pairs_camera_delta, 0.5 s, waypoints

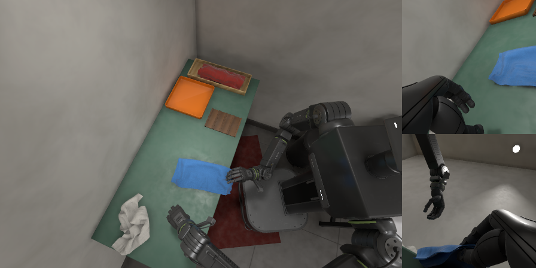R 132 222 940, -94 31 10, -23 -41 -88, 0, tips 13 31 105, 18 41 105, 4 41 106, -11 38 102, -23 40 92. L -73 315 781, 1 39 92, 69 66 -29, 27, tips 13 -20 104, 18 -59 105, 4 -59 105, -11 -59 102, -24 -60 92. Base. Camera 1783, -1 -39 -92

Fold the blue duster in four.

R: position x=-23 y=-21 z=-34 rotation rx=-3.8 ry=+16.4 rz=-6.9 thumb thumb_x=+2 thumb_y=+25 thumb_z=-10 index index_x=-2 index_y=-14 index_z=-6 middle middle_x=+0 middle_y=-8 middle_z=-4 ring ring_x=+0 ring_y=+0 ring_z=+0 little little_x=+0 little_y=+1 little_z=+0 | L: position x=+0 y=+0 z=+0 rotation rx=+0.0 ry=+0.1 rz=+0.1 thumb thumb_x=+0 thumb_y=+0 thumb_z=+0 index index_x=+0 index_y=+0 index_z=+0 middle middle_x=+0 middle_y=-1 middle_z=+0 ring ring_x=+0 ring_y=+0 ring_z=+0 little little_x=+0 little_y=+0 little_z=+0 | base forward=+0 left=+0 turn_left=+0.0
